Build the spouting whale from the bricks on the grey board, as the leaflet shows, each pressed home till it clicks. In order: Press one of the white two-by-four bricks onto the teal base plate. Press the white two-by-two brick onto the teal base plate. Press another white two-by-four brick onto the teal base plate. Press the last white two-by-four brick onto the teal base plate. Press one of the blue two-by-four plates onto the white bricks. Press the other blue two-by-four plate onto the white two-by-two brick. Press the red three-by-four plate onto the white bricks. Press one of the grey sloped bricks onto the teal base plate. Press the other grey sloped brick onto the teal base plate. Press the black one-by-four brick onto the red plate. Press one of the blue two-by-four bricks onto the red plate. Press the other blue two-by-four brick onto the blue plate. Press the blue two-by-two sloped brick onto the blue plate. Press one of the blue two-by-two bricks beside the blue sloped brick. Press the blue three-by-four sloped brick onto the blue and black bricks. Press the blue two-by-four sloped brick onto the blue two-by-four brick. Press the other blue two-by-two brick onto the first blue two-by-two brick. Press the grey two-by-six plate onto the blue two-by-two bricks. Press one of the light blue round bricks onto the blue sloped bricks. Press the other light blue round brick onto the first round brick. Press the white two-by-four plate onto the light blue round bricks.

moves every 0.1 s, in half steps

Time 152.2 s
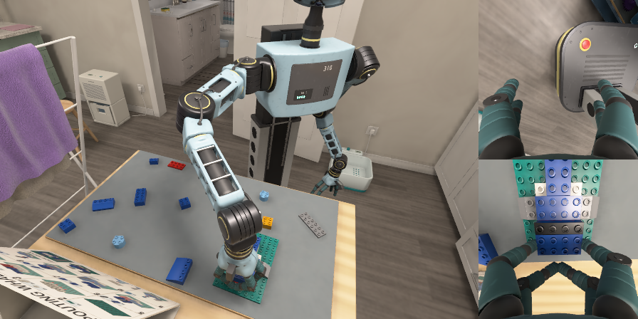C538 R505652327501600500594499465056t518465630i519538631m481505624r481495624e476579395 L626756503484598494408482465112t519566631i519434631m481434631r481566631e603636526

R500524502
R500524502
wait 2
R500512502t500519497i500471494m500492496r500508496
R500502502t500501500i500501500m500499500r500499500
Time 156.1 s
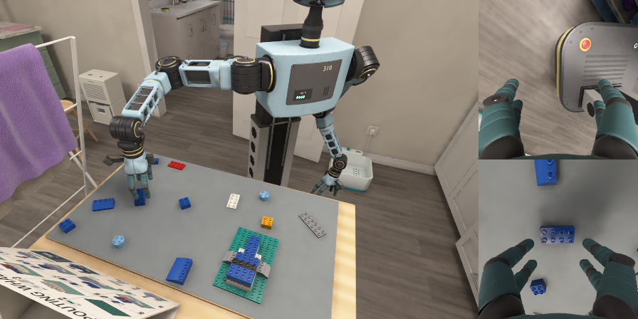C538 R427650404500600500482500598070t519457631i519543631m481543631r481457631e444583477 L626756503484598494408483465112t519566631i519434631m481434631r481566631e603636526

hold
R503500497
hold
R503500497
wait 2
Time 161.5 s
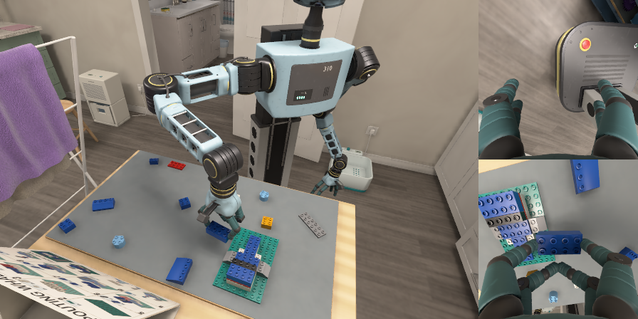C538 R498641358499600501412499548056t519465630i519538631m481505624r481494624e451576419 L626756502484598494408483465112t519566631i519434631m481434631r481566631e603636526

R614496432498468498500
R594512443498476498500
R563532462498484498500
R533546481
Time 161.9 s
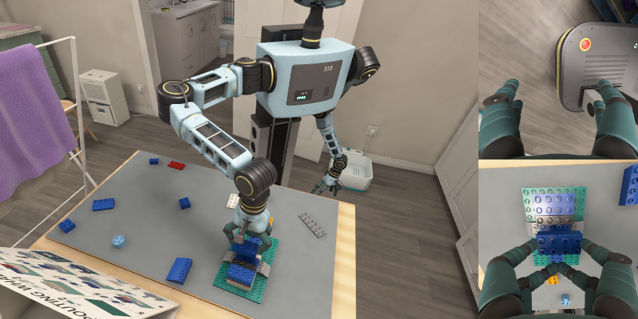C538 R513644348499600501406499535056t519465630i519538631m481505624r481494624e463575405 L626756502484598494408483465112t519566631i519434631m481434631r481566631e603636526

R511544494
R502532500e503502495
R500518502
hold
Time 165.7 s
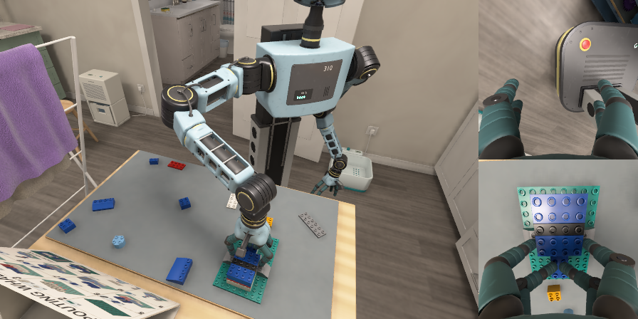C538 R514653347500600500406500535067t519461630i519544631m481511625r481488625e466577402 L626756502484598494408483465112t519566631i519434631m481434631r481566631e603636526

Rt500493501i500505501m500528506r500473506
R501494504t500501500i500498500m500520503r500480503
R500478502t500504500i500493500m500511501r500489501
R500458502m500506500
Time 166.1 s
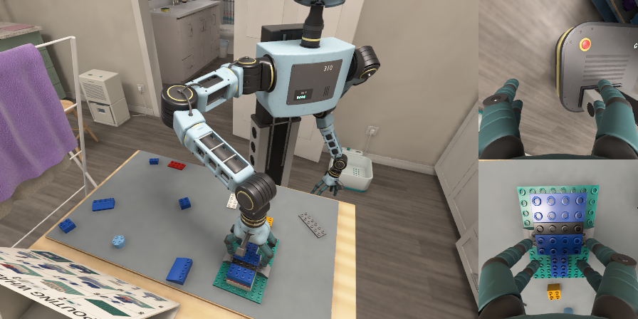C538 R513652347500600500407500536075t519456631i519547631m481539631r481461631e465577403 L626756502484598494408483465112t519566631i519434631m481434631r481566631e603636526

R500450502i500496500r500497500
R502450502m500502500r500498500
R502462502
R500474502
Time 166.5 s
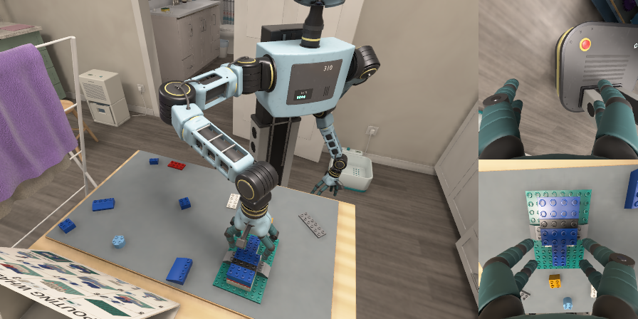C538 R514644347500600500407500535070t519457631i519543631m481542631r481458631e464575403 L626756502484598494408483465112t519566631i519434631m481434631r481566631e603636526

R500486502
R500492502
hold
hold
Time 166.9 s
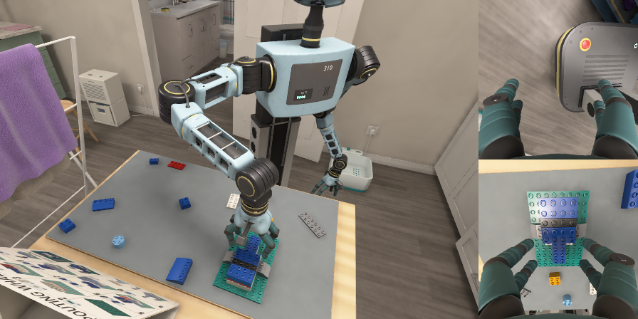C538 R514642347500600501407500536070t519457631i519543631m481542631r481458631e464575404 L626756502484598494408483465112t519566631i519434631m481434631r481566631e603636526

hold
B500500496
B499499485
B499498470
B498497455
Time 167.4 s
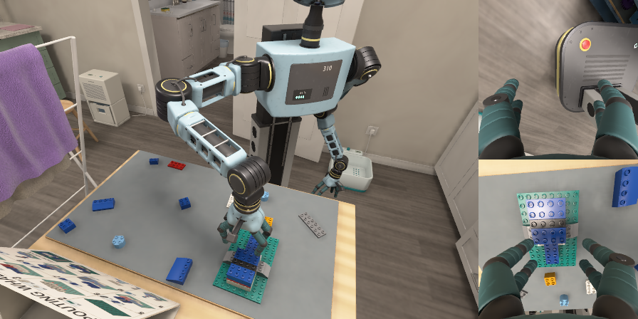C538 R507642349500600501408499540070t519457631i519543631m481542631r481458631e460575408 L626756499483598495406482469112t519566631i519434631m481434631r481566631e604636524

B498497443
B498496435
B497496430
B497496429
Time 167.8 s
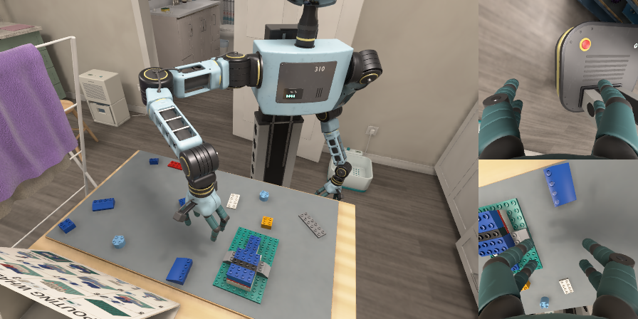C538 R479642362500600501417500556070t519457631i519543631m481542631r481458631e444575428 L625756487483598498402483487112t519566631i519434631m481434631r481566631e608636516

B497496433
B498496441
B498497451
B499498465
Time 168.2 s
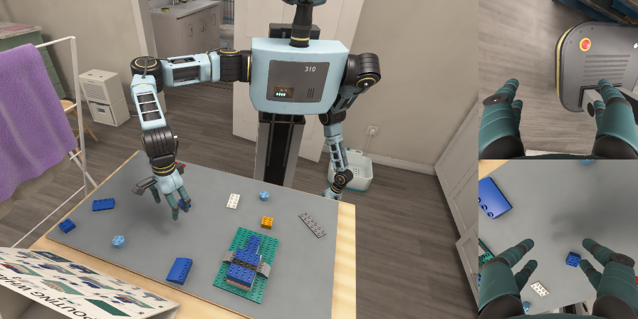C538 R455642379500600500429500570070t519457631i519543631m481542631r481458631e433575450 L621756476483598501402483505112t519566631i519434631m481434631r481566631e609636507

B499499481
hold
hold
hold
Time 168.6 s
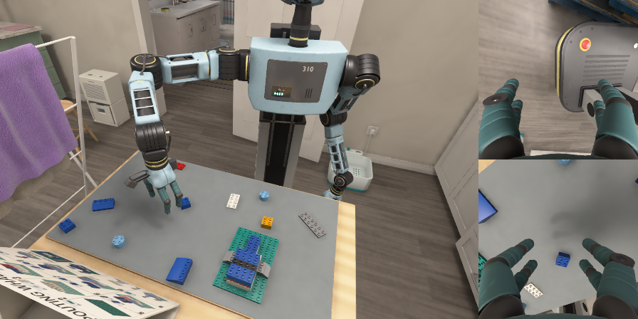C538 R451642382500600500431500572070t519457631i519543631m481542631r481458631e431575455 L620756474483598502402483508112t519566631i519434631m481434631r481566631e609636505

hold
hold
R496498518500496500500t500513500i500488500m500488500r500512500
R488498537500492500500m500487500
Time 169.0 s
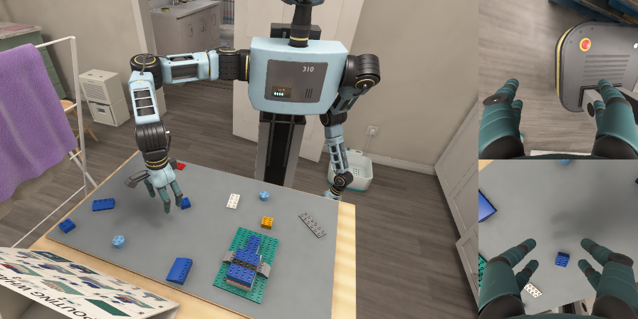C538 R451642384500600501430500572058t519464631i519538631m481537631r481463631e431575455 L620756474483598502402483508112t519566631i519434631m481434631r481566631e609636505

R472500572500482500500t500512500i500488500m500488500r500512500
R459500600500472500500t500503500i500496500m500496500r500504500
R450500625500458500500t500510498i500485497m500486497r500515497
R445502639500450500500t500503499i500495499m500495499r500505499
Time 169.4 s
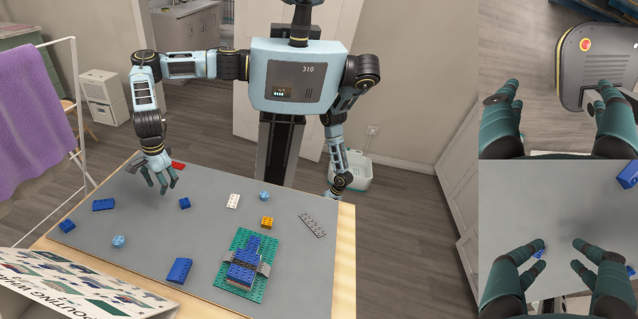C538 R443642400500600500418500558035t519475630i519525630m481524630r481475630e426576471 L620756474483598502402483508112t519566631i519434631m481434631r481566631e609636505

R445502644500442500500t500511498i500483496m500483496r500517496
R443502645502438499500t500497501i500503501m500504501r500496501
R443502645503436500500m500506502e528514653
R442502644503438500500e542516645
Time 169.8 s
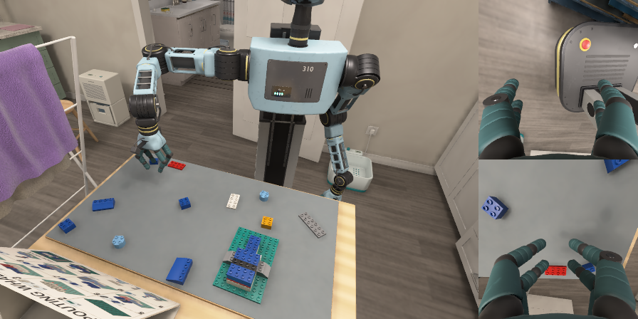C538 R433643425500600499403500525035t519474631i519524630m481524630r481476630e427578498 L620756474483598502402483508112t519566631i519434631m481434631r481566631e609636505

R445502639503442500500t500498501r500496501e553514636
R449504630503448500500e559504621
R454508617503458500500e558502597
R462514601503468500500
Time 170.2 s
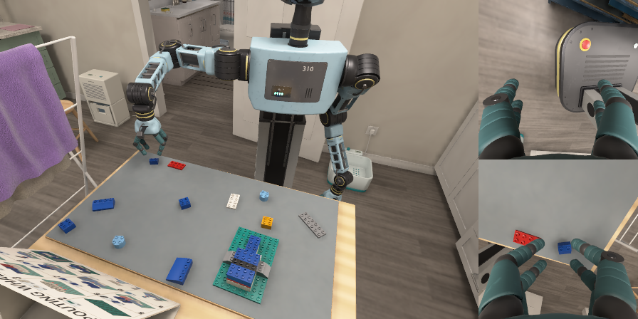C538 R424644447500600499400500496038t519473631i519527631m481527631r481473631e437580520 L620756474483598501402483508112t519566631i519434631m481434631r481566631e609636505

R470524576503478500500
R479532554503486500500
R488532530
R495526514
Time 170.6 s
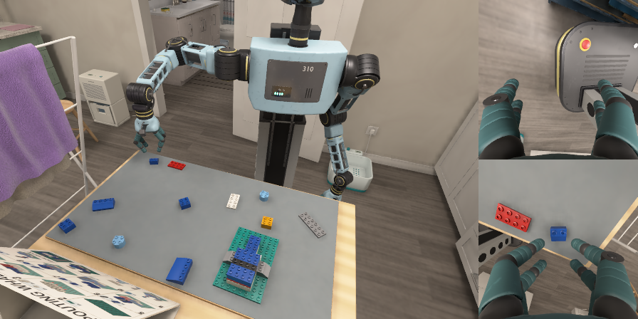C538 R420649456500600500401500487038t519473631i519527631m481527631r481473631e442579527 L620756474483598502402483508112t519566631i519434631m481434631r481566631e609636505

R500516503500500500500
hold
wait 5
R500500497
hold
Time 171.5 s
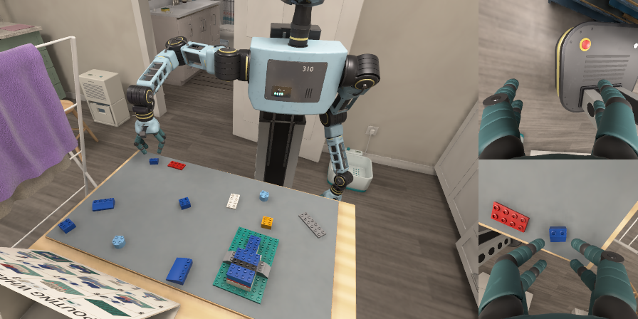C538 R420651456500600500401500487038t519473631i519527631m481527631r481473631e442579527 L620756474483598502402483508112t519566631i519434631m481434631r481566631e609636505

hold
hold
R504514499
R503530498501498502500e495508494
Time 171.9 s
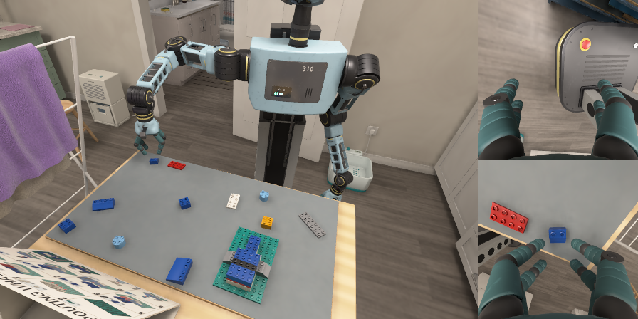C538 R420652456500600500401500487038t519473631i519527631m481527631r481473631e442579527 L620756474483598502402483508112t519566631i519434631m481434631r481566631e609636505

R503540498
R503540498
R503532500
R503524500t500506500i500495500m500494500r500506500
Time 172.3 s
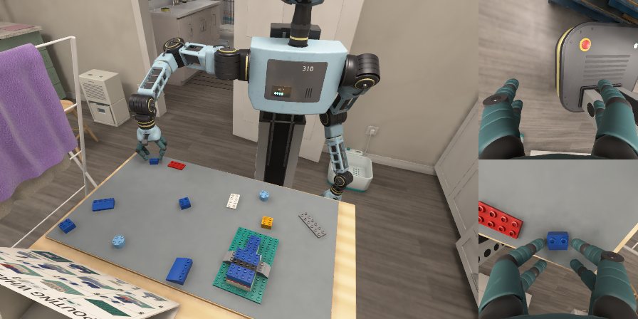C538 R420659456500600500401500487038t519473631i519527631m481527631r481473631e441580525 L620756474483598502402483508112t519566631i519434631m481434631r481566631e609636505

R503514500t500503500i500498500m500497500r500503500
R502508499t500509498i500487497m500486497r500513497
Rt500506500i500496500m500495500r500505500
Rt499500500i500501500m500496500
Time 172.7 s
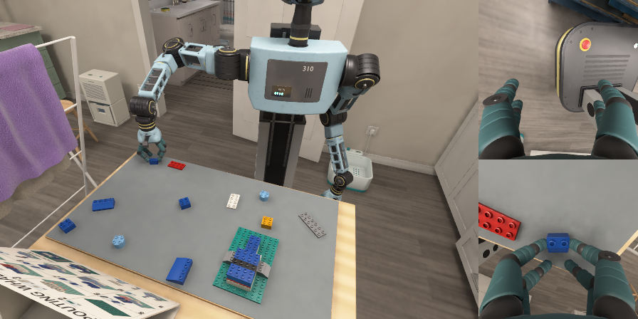C538 R421660456500600500401500486029t519478631i519523631m481518631r481482630e440580525 L620756474483598502402483508112t519566631i519434631m481434631r481566631e609636505

Rt500501500i500499500
Rt500510497i500485496m500488496r500512496
Rt500518493i500473489m500476489r500524489
Rt500521490i500469485m500473485r500527485
Rt500521491m500482489r500518490
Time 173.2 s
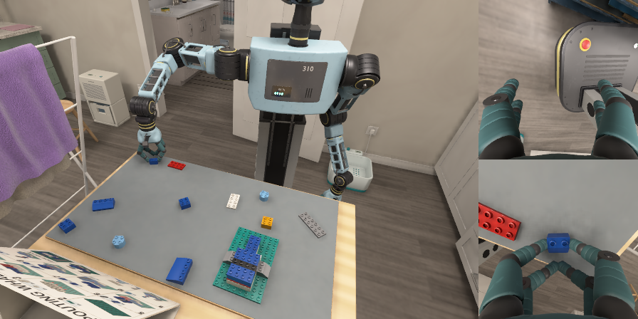C538 R420660456500600500401500486025t518480630i519521631m481505626r481494626e440580525 L620756474483598502402483508112t519566631i519434631m481434631r481566631e609636505

R502498499t500521491i500467484m500483490r500517491
R502496499t500521492
R502490499
R506474495
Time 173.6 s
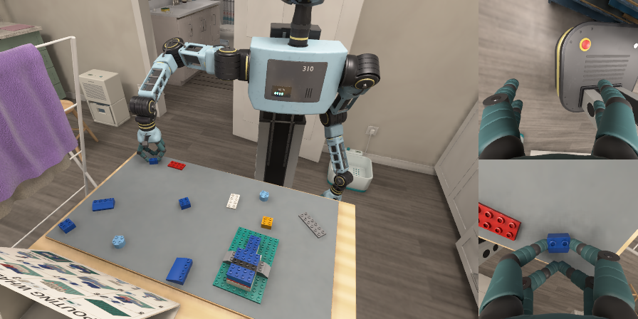C538 R420660456500600500401500486025t519480630i519521631m481505626r481495626e440580525 L620756474483598502402483508112t519566631i519434631m481434631r481566631e609636505

R515458486500502500500e502502503
R542452457500504500500e488504484
R572454424500508500500e468508456
R597464397500510500500e450504425
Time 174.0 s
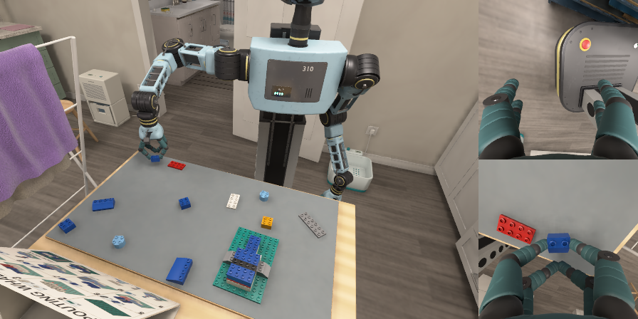C538 R426653450500600500401500489025t518480630i519521631m481505626r481495626e439580523 L620756474483598502402483508112t519566631i519434631m481434631r481566631e609636505

R609474383500512500500e440502400
R615480380500514500500e440500374
R616482379499518498500
R616482379499518498500
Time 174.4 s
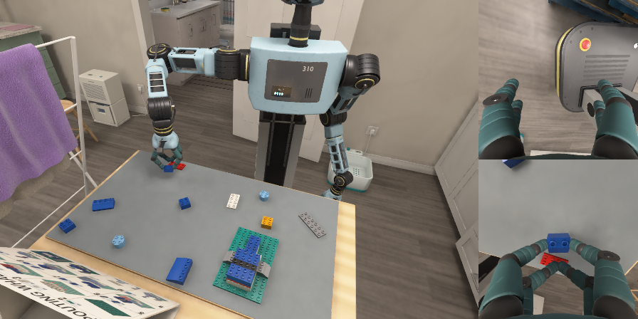C538 R445649430499600501400499497025t518480630i519521631m481505626r481495626e428580502 L620756474483598502402483508112t519566631i519434631m481434631r481566631e609636505

R618484378499520498500
R619484380499520498500
R619484380499520498500
R619484380497520500500
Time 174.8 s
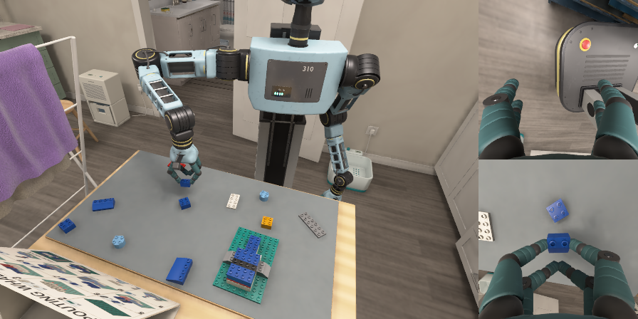C538 R465646409499600501400499509025t518480630i519521631m481505626r481495626e426576472 L620756474483598502402483508112t519566631i519434631m481434631r481566631e609636505

R618482378497520500500
R618482378497522500500e571476344
R620482377496520498500
R619482380496520498500
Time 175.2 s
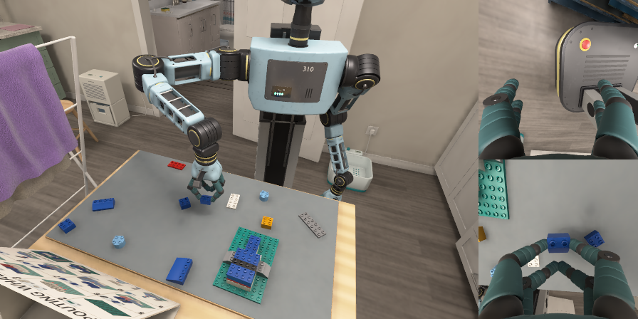C538 R484643387499600501402499521025t518480630i519521631m481505626r481495626e437572444 L620756474483598502402483508112t519566631i519434631m481434631r481566631e609636505

R619484380496518498500
R616484382497516500500
R611486386497514500500
R600496397497512500500
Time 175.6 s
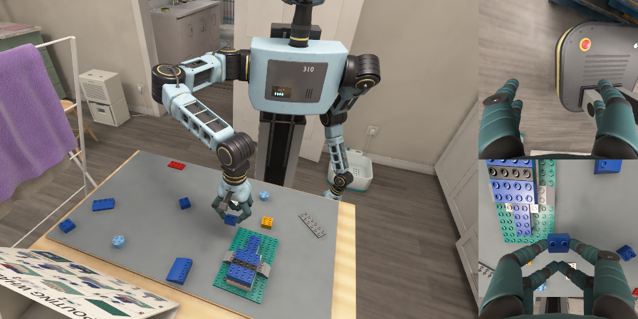C538 R504641367499600502405498531025t519480630i519521631m481505626r481495626e457572424 L620756474483598502402483508112t519566631i519434631m481434631r481566631e609636505

R585510414496510498500
R557532440
R531548465
R512548486
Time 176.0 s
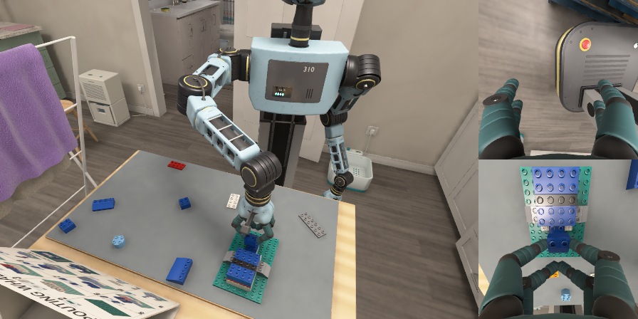C538 R516645355500600502406499535025t519480630i519521631m481505626r481495626e474577416 L620756474483598502402482508112t519566631i519434631m481434631r481566631e609636505

R501536494
R499522498
hold
hold
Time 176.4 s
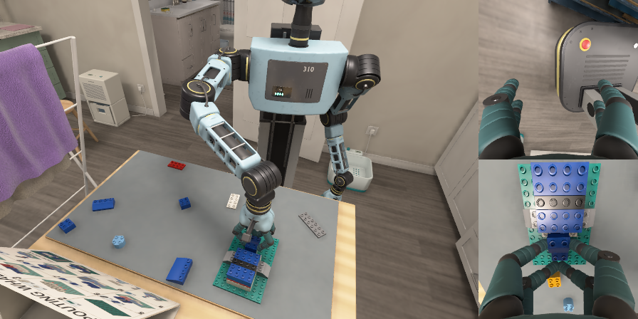C538 R517650354500600500406500535025t519480630i519521631m481505626r481495626e475579416 L620756474483598502402483508112t519566631i519434631m481434631r481566631e609636505

R500502503
hold
hold
hold
Ri499467483
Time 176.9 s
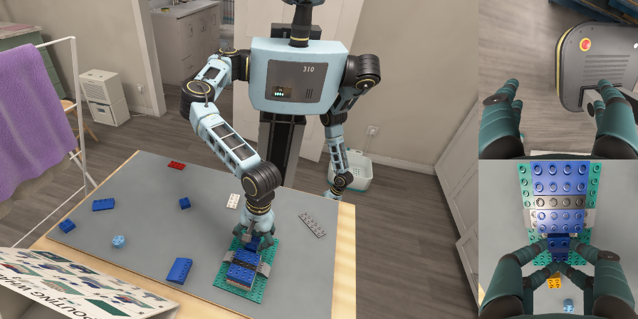C538 R517650354500600500406500535025t518480630i519521631m481505626r481495626e475579416 L620756474483598502402483508112t519566631i519434631m481434631r481566631e609636505

hold
R497498502
hold
R498498504
hold
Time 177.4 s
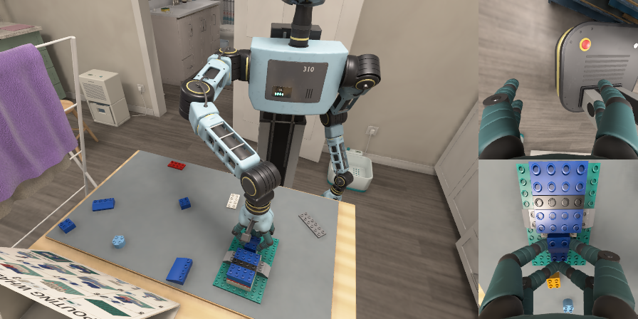C538 R516650354500600500406500535025t518480630i519521631m481505626r481495626e474579416 L620756474483598502402483508112t519566631i519434631m481434631r481566631e609636505

Rt500520492i499467483
Ri499467483
Rt500520493i499466483
Ri499466483
R497500500i499466483
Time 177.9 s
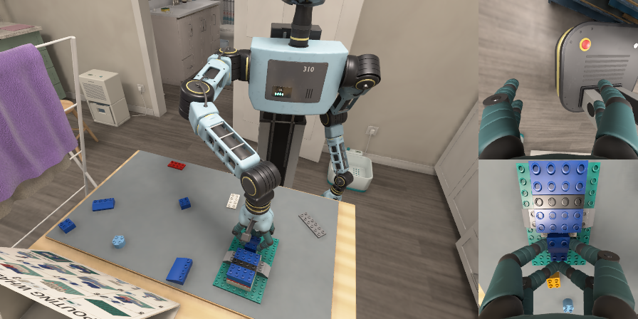C538 R516650354500600500406500535025t518480630i519521631m481505626r481495626e474579416 L620756474483598502402483508112t519566631i519434631m481434631r481566631e609636505

R498502497i499467483
R498504497t500521492i499467483
R498504497i499467483
R499504498i499467483
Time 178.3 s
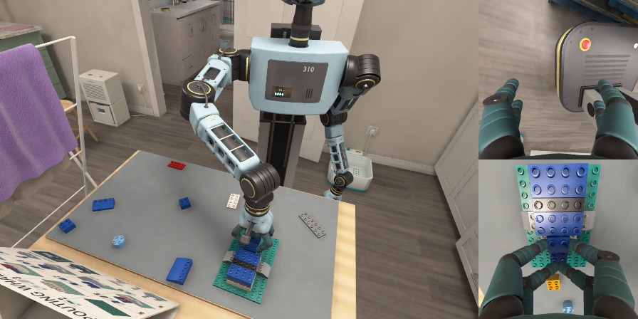C538 R516651353500600500406500535025t518480631i519521631m481505626r481495626e475580416 L620756474483598502402483508112t519566631i519434631m481434631r481566631e609636505

Ri498467483
R498504501i498467483
R498508501i498467483
R498514501i498467483
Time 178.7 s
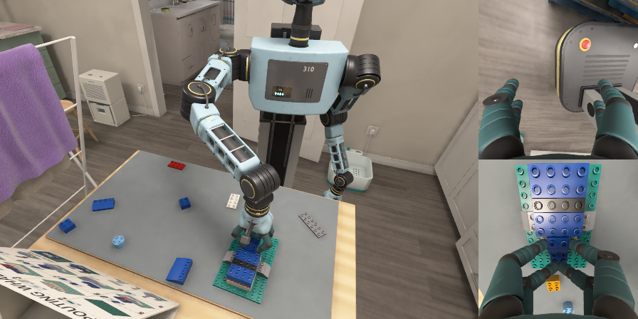C538 R516652353500600500406500535025t518479631i519521630m481505626r481495626e475580416 L620756474483598502402482508112t519566631i519434631m481434631r481566631e609636505

R498518501i498467483
R498520501i498467483
R498522501i498468483
R498522501t500522491i500469485
